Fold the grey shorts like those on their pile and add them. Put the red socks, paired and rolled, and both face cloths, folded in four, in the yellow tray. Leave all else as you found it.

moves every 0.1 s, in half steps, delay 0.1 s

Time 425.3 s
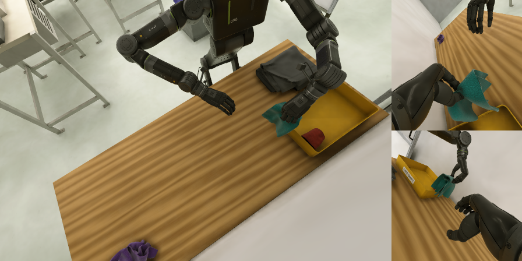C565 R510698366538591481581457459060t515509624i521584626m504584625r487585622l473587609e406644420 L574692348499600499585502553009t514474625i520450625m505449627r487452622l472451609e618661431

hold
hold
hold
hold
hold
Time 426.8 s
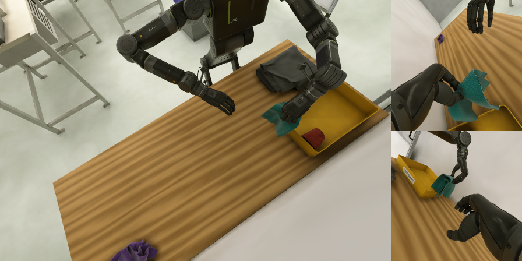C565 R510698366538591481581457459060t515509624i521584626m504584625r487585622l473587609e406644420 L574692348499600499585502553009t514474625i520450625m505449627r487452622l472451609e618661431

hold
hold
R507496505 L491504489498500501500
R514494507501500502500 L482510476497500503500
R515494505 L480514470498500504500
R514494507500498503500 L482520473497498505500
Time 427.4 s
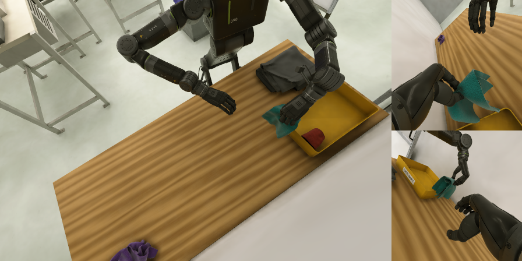C565 R512697367537591482581458459060t515509624i521584626m504584625r487585622l473587609e407645418 L571695344497600499585504553009t514474625i520450625m505449627r487452622l472451609e613661428

R514494507500498503500 L490528482495498507500
R515494508500500503500 L499536493495500507500
R516494510500500503500 L508538503494500508500
R515496508501498502500 L516538513492500509500
R515496505501498502500 L527528519492500509500
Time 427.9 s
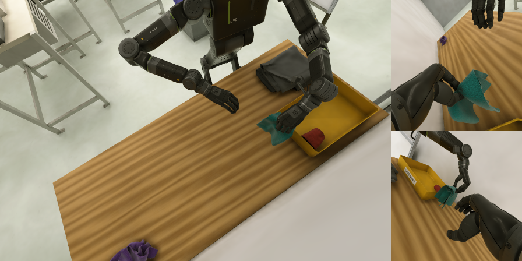C565 R515697368536592482582460459060t515509624i521584626m504584625r487585622l473587609e408647416 L570703341491599494584511553009t514473625i520450625m505449627r487452622l472451609e612667430

R515496505501500504500 L534518524494500508500
R514494507 L538510526495500510500
R514494507501500502500 L539508527495500510500
R514494507501498502500 L539504527495500507500
R514494507 L538502526497500505500
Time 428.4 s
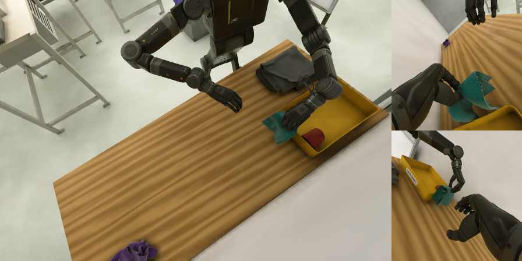C565 R519696369534593484583463459060t515509624i521584626m504584625r487585622l473587609e411649414 L579708347483598489583520552009t514473625i520450625m505449627r487452622l472451609e621674439

R514494507500500503500 L538502526497500505500
R514496507 L539504527497500505500
R514494507501498502500 L539502527497500508500
R514494507501498502500 L539504527497500508500
R514496507501500504500 L539506527495500507500e526508530
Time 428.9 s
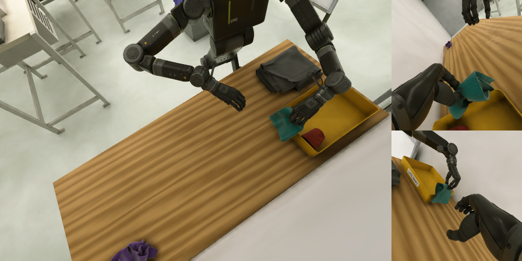C565 R522695370532593485584464460060t515509624i521584626m504584625r487585622l473587609e413651411 L589709353477596486581527552008t514473625i520450625m505448628r487452622l472451609e627679447

R514494507 L539508527497500505500
R514494507 L539508527497500505500
R514494507501498502500 L538510526497500505500
R514496507 L538510526497500505500
R514496504500500503500 L538512526497502505500
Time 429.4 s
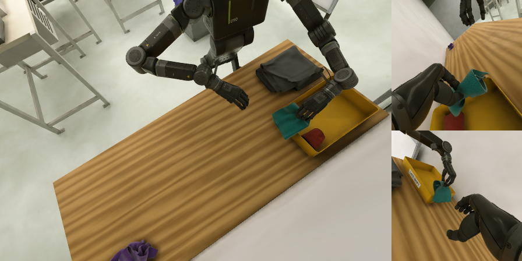C565 R526694371530594486586467460060t515509624i521584626m504584625r487585622l473587609e415653409 L599712359473595482580532551008t514472625i520450625m505448628r487452622l472451609e633681455

R512496505500500503500 L538512526497500505500
R514494507500498503500 L536512524497500505500
R514494507 L538512526497500505500
R514494507501500502500 L536514527498500504500
R514494507503500503500 L535516525498500504500
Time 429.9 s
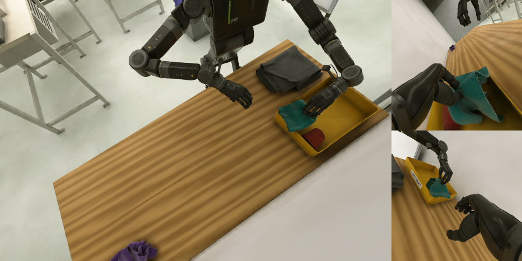C565 R529694372528595487586469461060t515509624i521584626m504584625r487585622l473587609e418655406 L609716366468593480578537550008t514472625i520450625m505448628r487452622l472451609e636683461

R514494507 L534518524498500504500
R511496507 L534518521498498504500
R511496507500498503500 L532518522497498503500
R512496505 L534520524498500504500t504468489
R512494505501500502500 L532520522498500504500
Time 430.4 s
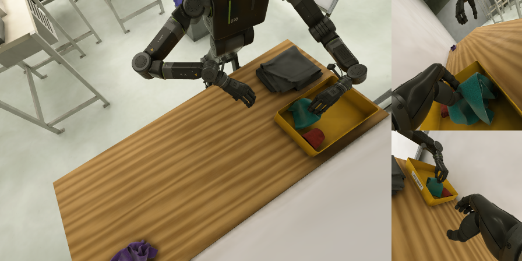C565 R532693373526596488588471461060t515509624i521584626m504584625r487585622l473587609e422657403 L618721372466591478577541550008t514472625i520450625m505448628r487452622l472451609e637685466

R512494505501500502500 L532520522497498503500
R512494505 L531520524497498503500
R512496508500498503500 L532522522498500504500
R512496508501498504500 L531522521498500504500
R512496505 L529522522
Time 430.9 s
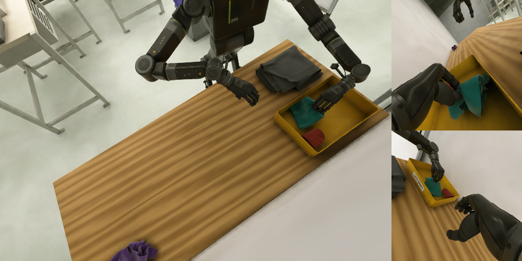C565 R536692375524597489589474461060t515509624i521584626m504584625r487585622l473587609e426658400 L628728378463589476575545549008t513471625i520450626m505448628r487452622l472451609e638686469

R512494505501500502500 L529524522498498501500
R511494507 L529524522
R511494507501500502500 L529522522498500501500
R512494505501498502500 L532520522498500501500
R512496505500498503500 L532516522498498501500
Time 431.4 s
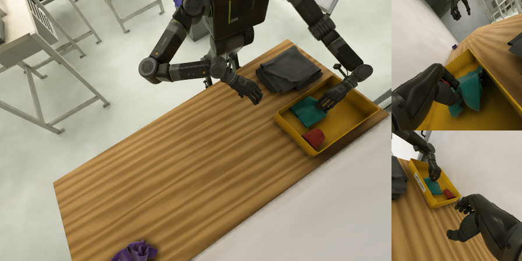C565 R540691376522597491589476462060t515509624i521584626m504584625r487585622l473587609e429659397 L636735383462589474574546550008t513471625i520449626m505448628r487452622l472451609e638686469

R511496507500500503500 L534514524
R511494507501500502500 L535512525500498500500
R512494505501498502500 L536508524500496500500
R512496505500498503500 L538506526500496500500
R512496505500500503500 L538506526
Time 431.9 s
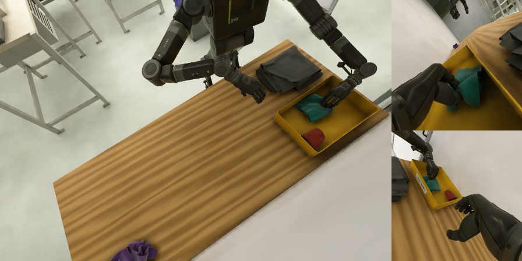C565 R543690377520598491590478463060t515509624i521584626m504584625r487585622l473587609e434660395 L646738389462588472572547551008t513471625i520450626m505447628r487452622l472451609e640684469

R512496505501500502500 L535506525500498500500
L521504516
L506504508
hold
hold
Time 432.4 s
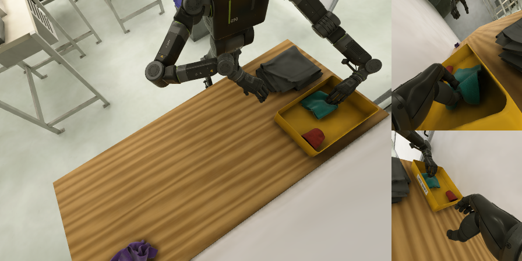C565 R545690377519598492590479462060t515509624i521584626m504584625r487585622l473587609e436661394 L651738392462588472571547552008t513471625i520449626m505447628r487452622l472451609e641682469

hold
hold
hold
R498498501
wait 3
L507500505503498497500
L514500507506498495500
L518500509506500495500
L518500509506500492500
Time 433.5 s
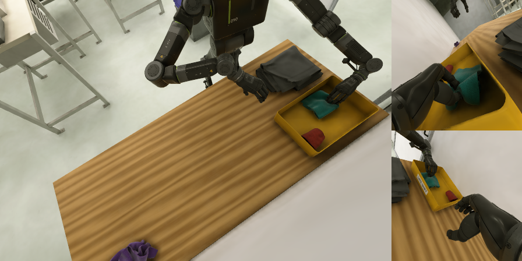C565 R544690377519598492590479462060t515509624i521584626m504584625r487585622l473587609e435661394 L654738393464590474572544553008t513471625i520450626m505447628r487452622l472451609e642681469

L516504510508500491500
L513506510511500488500
L511512509510500487500e510496512
L508516509510500487500
L505514506t505468488
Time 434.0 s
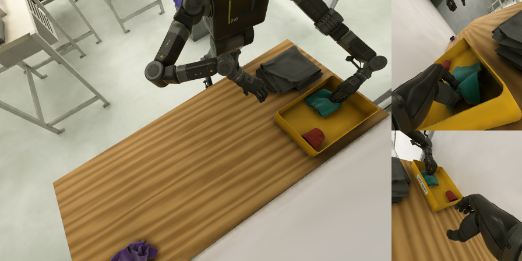C565 R544690377519598492590479462060t515509624i521584626m504584625r487585622l473587609e435661394 L657739395473594479576534555008t513472625i520450625m505448628r487452622l472451609e645679471

hold
hold
Lt505468489
Lt504474492i500510496m499507496r500497500l499496500
Lt503489496i501495500m498494497r499487501l498486501
Lt502503499i501482501m499485498r499478500l500479500
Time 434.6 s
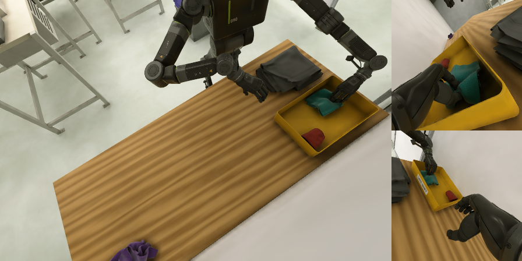C565 R544690377520598492590479462060t515509624i521584626m504584625r487585622l473587609e435661394 L657739395474595480576532556009t513472625i520450625m505447628r488451622l472449609e645679471

Lt502506499i501479499m500484498r500481500
Li500481497m500485499r501485499
L497504500502500499500i500486497m500489499r502490499l501494499
Li500491498m500492500r501492499
L496500501i500495499r500496500
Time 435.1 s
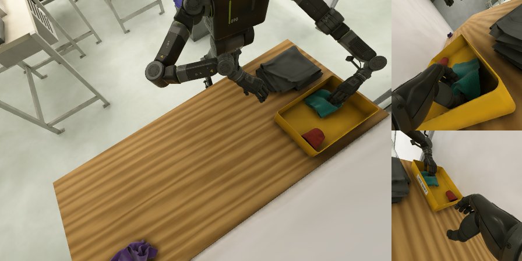C565 R545690377519598492590479462060t515509624i521584626m504584625r487585622l473587609e436661394 L658740396475595481576531556038t515478624i521424623m504425624r488425621l472427609e645679471

Lt500495500i500497501r499502501
Lt500488499i500503502m500502501r499505501
Lt501480496i500509501m500505500
Lt502478493i500513499m500506499
L498496501t501486495m500505499r500503500l500502500
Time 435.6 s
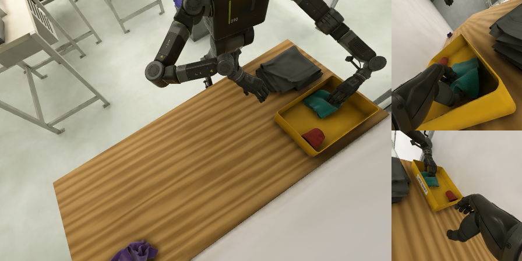C565 R545690377519598492590479462060t515509624i521584626m504584625r487585622l473587609e435661394 L658740395475595481577531556022t516464622i521427625m504427624r487428622l472426609e644680471

L498494501t500498499i500504499m500503500r500503500l500503500
L498494501t500504502i500501500r500503500
L498494501t500505502m500501500
L498492501t500505502i500500501m500500501r500502500l500501500
L497492500t500504501i500499500l500502500
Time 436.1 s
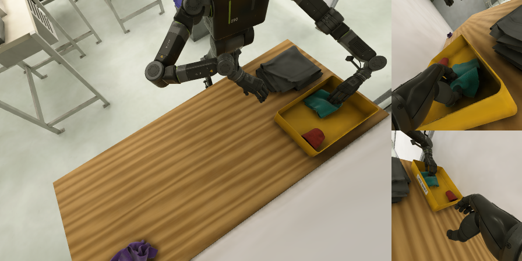C565 R545690377519598492590479462060t515509624i521584626m504584625r487585622l473587609e435661394 L658739395475595482577531556020t515464622i521429625m504429624r487431622l472429609e645680472

L497492500t500503501i500499500
Lt500502501r500501500
Lt500502501r500501500
hold
L497498503
hold
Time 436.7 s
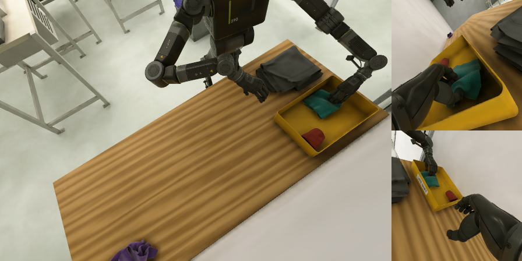C565 R545690377519598492590479462060t515509624i521584626m504584625r487585622l473587609e435661394 L657739395475595482577531556026t515469624i521428625m504429625r487433622l472431609e645680472

L498490501502500499500
L497472500505498493500t500501500
L494458500507496489500
L493454501508496488500
L493454501509496489500
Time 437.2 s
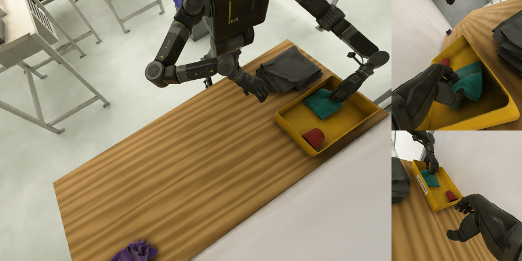C565 R545690377519598492590479462060t515509624i521584626m504584625r487585622l473587609e435661394 L657731395483598487577522560027t515471624i521428625m504429625r487433622l472431609e648678478

L492452499509492489500
L490452501512488487500
L485454505514486486500t500507500i500501501m500499500r500495500l500495500
L481456506514484486500
L480458507512482487500i500501500e518474524
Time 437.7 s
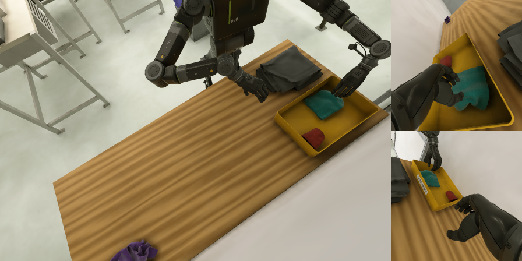C565 R545690377519598492590479462060t515509624i521584626m504584625r487585622l473587609e435661394 L654719396497600498571504571033t515476624i521429626m504428625r487429622l472427609e653674485

L478456508512480487500
L475460508514480488500
L478468508512484490500
L488480505
hold
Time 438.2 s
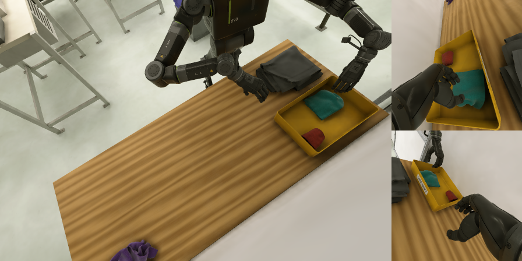C565 R545690377519598492590479462060t515509624i521584626m504584625r487585622l473587609e435661394 L650711398505600507561492579034t515477624i521429625m504428625r487428622l472426609e656668488

L498498501500500500500
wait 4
L496498501
hold
hold
hold
L484504487500510500500t500505500i500496500m500496500r500496500l500496500
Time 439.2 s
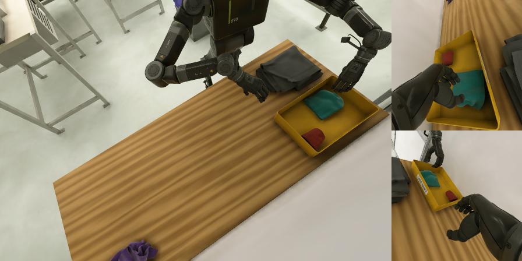C565 R545690377519598492590479462060t515509624i521584626m504584625r487585622l473587609e435661394 L650711398505600507561492579034t515477624i521429625m504428625r487428622l472426609e656668488

L469512473500518500500i500495500m500495500r500495500l500495500
L466516469500520500500m500496500
L468518469500522500500t500502500
L468524472498522501500
L469526473498522501500
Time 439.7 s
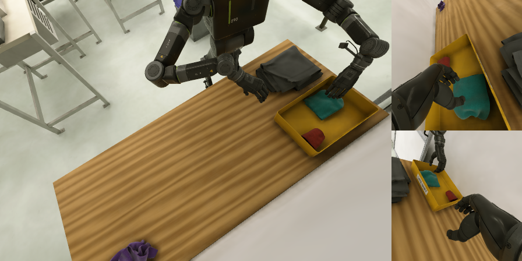C565 R545690377519598492590479462060t515509624i521584626m504584625r487585622l473587609e435661394 L643716391506600506573492568043t515482624i521424625m504424625r487423622l472421609e651672477

L473530478500524500500
L475532480499526498500
L477536483497524500500
L478540487498522501500
L482542491500516500500
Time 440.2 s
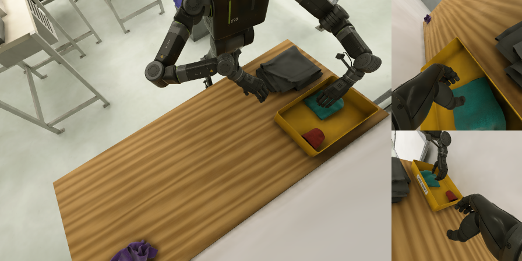C565 R545690377519598492590479462060t515509624i521584626m504584625r487585622l473587609e435661394 L635727384506600503587493548044t515482624i521424625m504424625r487423622l472421609e645676467

L486544493499510498500
L489546496499508498500
L490544498502508499500
L494534500
L497522500
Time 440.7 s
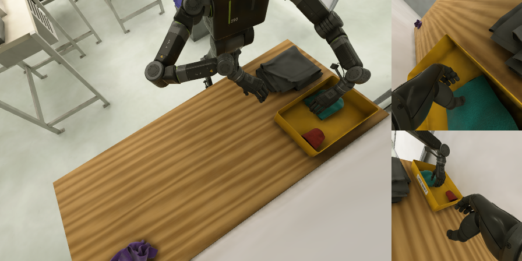C565 R545690377519598492590479462060t515509624i521584626m504584625r487585622l473587609e435661394 L633739383507600504591492541044t515482624i521424625m504424625r487423622l472421609e640679462

L501516502
L501514502
L498512501
L498510501
L500510503
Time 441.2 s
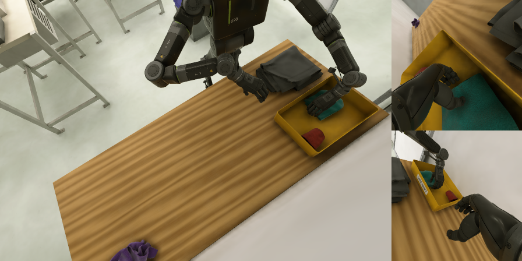C565 R544690377519598492590479462060t515509624i521584626m504584625r487585622l473587609e435661394 L633742383507600503591492541045t515484624i521424625m504424625r487423622l472421609e639680462

Lt501498500
hold
hold
L500504503502500499500t501497500
L500502503503500495500
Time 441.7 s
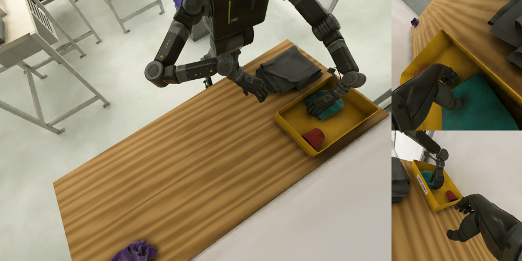C565 R544690377519598492590479462060t515509624i521584626m504584625r487585622l473587609e435661394 L633742382509600504591490541045t515484624i521424625m504424625r487423622l472421609e639680461

L498504504505500490500
L498504504505500490500t500497500
hold
hold
L501502504502500499500t500496500i500502500m500503500r500503500l500504500
